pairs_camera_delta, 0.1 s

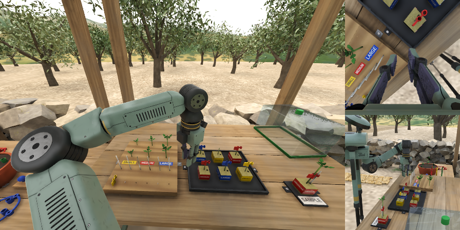R 61 166 452, 1 89 46, 63 36 -69, 24. Base. Camera 478, 0 -89 -46

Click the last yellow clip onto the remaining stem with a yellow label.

position x=-53 y=+3 z=-1 rotation rx=+0.0 ry=-6.9 rz=-3.0 | base forward=+0 left=+0 turn_left=+0.0
